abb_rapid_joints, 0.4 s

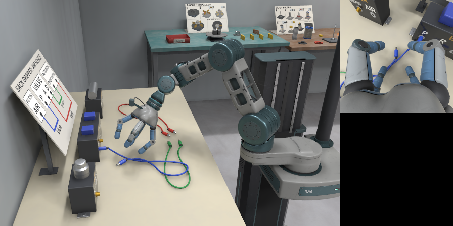R joints 96 41 26 106 -46 26 89, -106 -610 86, 32 -59 -74, -87 13 -47, 86, tips 0 -52 158, 52 0 158, 0 53 158, -53 0 158. Torso joints 546. Base. Camera 970 -612 747, -88 13 -45, 15 99 0
MoveAbsJ [96.1,40.9,25.7,106.0,-46.4,25.9,89.2], vmax, fine, tool0;
g_MoveTo 86.0;
Set_thumb [0.0,-51.6,157.9];
Set_index [51.9,0.0,157.8];
Set_middle [0.0,53.4,158.0];
Set_ring [-53.4,0.0,157.9];
Set_torso [545.8];
Set_base [0.0,0.0,0.0];

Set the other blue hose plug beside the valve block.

MoveAbsJ [95.8,41.1,26.7,106.5,-45.6,24.5,88.0], vmax, fine, tool0;
g_MoveTo 48.4;
Set_thumb [0.0,-31.1,157.9];
Set_index [32.1,0.0,157.8];
Set_middle [0.0,33.3,158.0];
Set_ring [-33.2,0.0,158.0];
